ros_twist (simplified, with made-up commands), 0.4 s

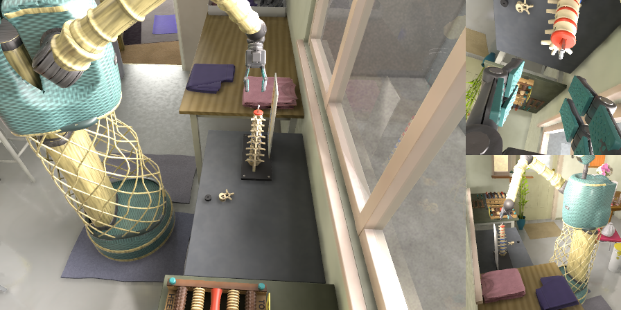R 756 -197 468, -12 -63 -77, 98 -18 0, 56. Base. Camera 462 -1223 1171, 13 68 -72, 98 -19 0

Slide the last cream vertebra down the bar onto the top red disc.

twist: {linear: {x: -0.113, y: -0.138, z: 0.036}, angular: {x: 0.01, y: 0.00, z: 0.65}}
gripper: {position: 0.056}
cmd_vel: {linear: {x: 0.000, y: 0.000}, angular: {z: 0.000}}
